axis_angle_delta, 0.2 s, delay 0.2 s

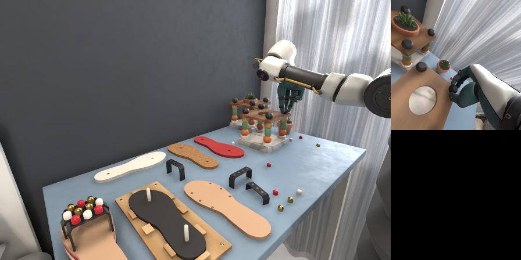R 468 -407 147, 0 1 -100, -4 -100 -1, 17, tips 15 30 124, 24 63 125, 6 62 124, -10 42 56, -22 41 51. Base. Camera 141 373 346, 69 -64 -33, -69 -72 -4

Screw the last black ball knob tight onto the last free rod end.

position: -0.1 -0.1 0.0; rotation: -0.04 0.01 -1.00 16.7; gripper: 0.3; thumb: 0.1 1.5 -0.5; index: -0.2 -0.8 -0.2; middle: 0.0 -0.5 -0.2; ring: 0.0 0.1 -0.1; little: 0.0 0.0 0.0
base: 0.0 0.0 0.0
